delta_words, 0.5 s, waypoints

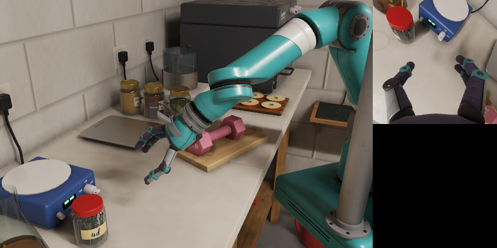R -82 358 630, -70 71 6, -22 -29 93, 75, tips 0 -45 122, 10 44 123, -10 44 123. Camera 1372, 0 40 92, 100 1 0

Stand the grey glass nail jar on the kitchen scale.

R left 65 down 3 near 87 tipnear 17 cw 1 open 1t500500500i500501500m500501500
